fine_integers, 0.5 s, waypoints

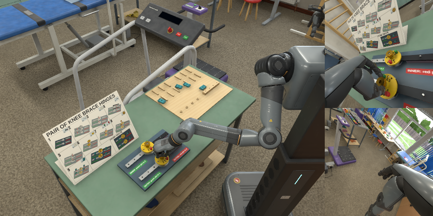R 472 -155 475, -1 -1 -100, 94 -34 0, 96, tips 17 -13 122, 29 106 123, 6 107 125, -18 107 121. L -72 672 88, -1 -1 -100, -3 -100 1, 10, tips 15 -28 123, 25 -65 124, 6 -44 68, -13 -40 60. Base. Camera -823 680 1142, 72 -1 -70, -1 -100 0
47180,-15488,47533,25739,17975,-122,9600,1685,-1269,12194,2906,10595,12350,560,10699,12462,-1797,10678,12108,-7220,67229,8753,31355,-408,-121,1037,1528,-2753,12306,2515,-6482,12401,560,-4397,6827,-1324,-4021,6000,0,0,0

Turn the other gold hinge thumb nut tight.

47152,-15330,47576,25726,17965,-122,9600,1682,-1267,12195,2905,10594,12350,560,10697,12462,-1797,10676,12109,-7191,67591,8393,27738,-14604,-50,0,1890,-4640,11809,2419,-4940,11849,560,-4401,6332,-1330,-4149,5679,4,1,-1
